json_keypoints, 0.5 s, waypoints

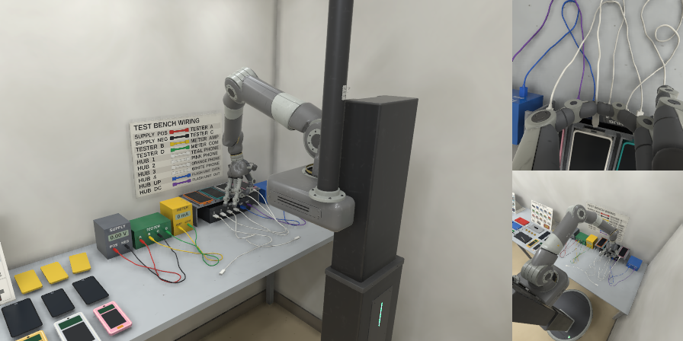R 637 -174 111, -17 -13 -98, -14 98 -11, 0, tips 0 -13 158, 30 108 170, 0 7 161, -30 108 170. Base. Camera -559 854 721, 71 -64 -30, -67 -74 1
{"arm": {"points": [657.8, -158.2, 228.4, 638.4, -183.8, 112.3, 635.6, -164.1, 110.1], "thumb": [0.0, -12.7, 158.2], "index": [30.3, 107.8, 170.5], "middle": [0.0, 6.6, 160.6], "ring": [-30.3, 107.8, 170.5]}, "base": [0.0, 0.0, 0.000]}

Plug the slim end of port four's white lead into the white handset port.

{"arm": {"points": [666.7, -154.6, 226.3, 647.3, -185.9, 111.7, 644.2, -166.4, 108.6], "thumb": [0.0, -3.9, 153.0], "index": [30.3, 107.7, 169.5], "middle": [0.0, -8.2, 151.4], "ring": [-30.3, 107.7, 169.5]}, "base": [-0.1, 0.0, 0.000]}
